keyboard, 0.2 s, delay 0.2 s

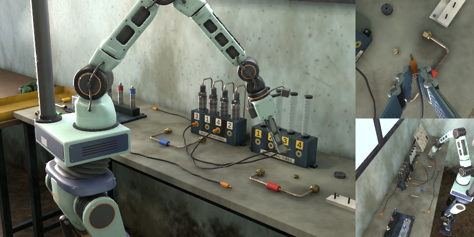R 335 553 1466, 41 91 3, 9 0 -100, 13. Base. Camera 700, 0 30 95, 100 -1 0

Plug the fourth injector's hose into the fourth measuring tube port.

> d8 f16 w21 q8 x13
